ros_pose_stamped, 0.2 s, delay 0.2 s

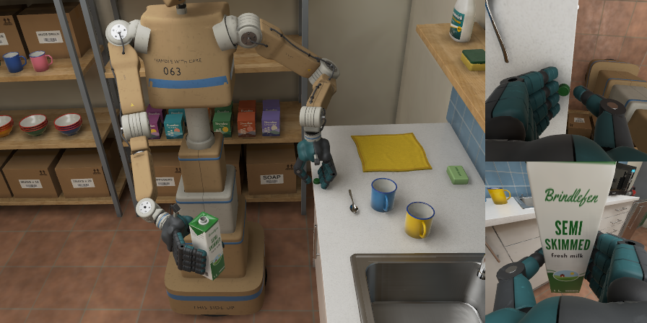R 684 119 924, 54 82 -21, 84 -55 1, 63, tips 0 -45 180, 43 43 183, 14 43 183, -14 43 183, -43 43 183. L 311 485 935, 0 7 -100, 7 -100 -7, 29, tips 0 29 180, 43 -26 184, 14 -26 184, -14 -26 184, -43 -26 184. Camera 1747 369 2034, -81 -9 -58, -6 100 -7
right_pose: {position: {x: 0.6838, y: 0.1193, z: 0.9243}, orientation: {x: -0.682, y: -0.372, z: -0.555, w: 0.296}}
right_gripper: {position: 0.0627}
right_thumb: {thumb_x: 0.0000, thumb_y: -0.0450, thumb_z: 0.1797}
right_index: {index_x: 0.0427, index_y: 0.0435, index_z: 0.1833}
right_middle: {middle_x: 0.0142, middle_y: 0.0435, middle_z: 0.1833}
right_ring: {ring_x: -0.0142, ring_y: 0.0435, ring_z: 0.1833}
right_little: {little_x: -0.0427, little_y: 0.0435, little_z: 0.1833}
left_pose: {position: {x: 0.3107, y: 0.4851, z: 0.9347}, orientation: {x: -0.999, y: -0.037, z: 0.000, w: 0.033}}
left_gripper: {position: 0.0287}
left_thumb: {thumb_x: 0.0000, thumb_y: 0.0287, thumb_z: 0.1802}
left_index: {index_x: 0.0427, index_y: -0.0258, index_z: 0.1836}
left_middle: {middle_x: 0.0142, middle_y: -0.0258, middle_z: 0.1836}
left_ring: {ring_x: -0.0142, ring_y: -0.0258, ring_z: 0.1836}
left_little: {little_x: -0.0427, little_y: -0.0258, little_z: 0.1836}

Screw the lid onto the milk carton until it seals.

right_pose: {position: {x: 0.6845, y: 0.1193, z: 0.9254}, orientation: {x: -0.682, y: -0.373, z: -0.555, w: 0.296}}
right_gripper: {position: 0.0482}
right_thumb: {thumb_x: 0.0000, thumb_y: -0.0246, thumb_z: 0.1752}
right_index: {index_x: 0.0427, index_y: 0.0315, index_z: 0.1814}
right_middle: {middle_x: 0.0142, middle_y: 0.0315, middle_z: 0.1814}
right_ring: {ring_x: -0.0142, ring_y: 0.0325, ring_z: 0.1814}
right_little: {little_x: -0.0427, little_y: 0.0325, little_z: 0.1814}
left_pose: {position: {x: 0.3109, y: 0.4835, z: 0.9324}, orientation: {x: -0.999, y: -0.037, z: 0.001, w: 0.039}}
left_gripper: {position: 0.0150}
left_thumb: {thumb_x: 0.0000, thumb_y: 0.0221, thumb_z: 0.1801}
left_index: {index_x: 0.0427, index_y: -0.0181, index_z: 0.1836}
left_middle: {middle_x: 0.0142, middle_y: -0.0181, middle_z: 0.1836}
left_ring: {ring_x: -0.0142, ring_y: -0.0181, ring_z: 0.1836}
left_little: {little_x: -0.0427, little_y: -0.0181, little_z: 0.1836}
